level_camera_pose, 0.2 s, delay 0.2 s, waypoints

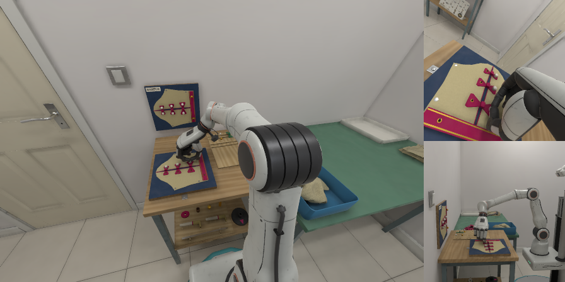R -113 521 528, 0 100 0, -100 0 -8, 0, tips 24 56 154, 27 73 155, 9 62 102, -14 57 91, -30 56 82. Base. Head -14 37. Camera 553, 0 60 80, 100 0 0
R472630382500600500400500492000t500500500i500500500m500500500r500500500l500500500 B500500500 E500500

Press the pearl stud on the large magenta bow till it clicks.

R472634382500600500400500491000t500504499i500499500m499501498r500501497l501500498
